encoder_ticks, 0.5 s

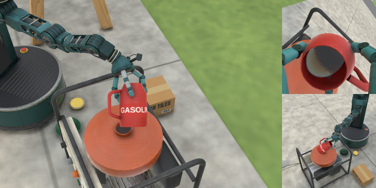R joints 13 87 30 19 -61 84, 845 -208 688, 64 -56 -53, -56 -81 18, 102, tips 0 -59 152, 49 28 152, -54 31 152. Torso joints 88. Camera 1221 -1034 1736, -25 61 -76, 92 39 1
2198,3032,2391,2261,1358,3002,102,0,-59,152,49,28,152,-54,31,152,88

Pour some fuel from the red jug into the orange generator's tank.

2282,2974,2367,2276,1425,2869,87,0,-24,146,2,4,136,-5,8,139,88
